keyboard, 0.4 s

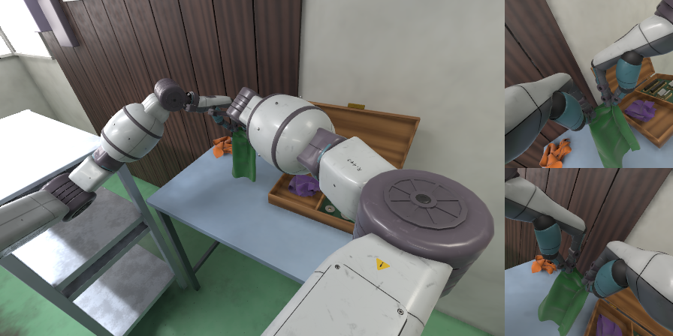R -40 419 750, -9 94 33, 27 -30 92, 0, tips 17 54 152, 31 63 155, 6 71 152. L -102 416 788, 34 94 8, -70 31 -65, 0, tips 17 -55 151, 31 -59 154, 6 -73 152. Base. Camera 1554, -5 61 79, 100 8 0

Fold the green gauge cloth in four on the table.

R> d20 f5 w42 k1 L> d20 f6 w44 k1
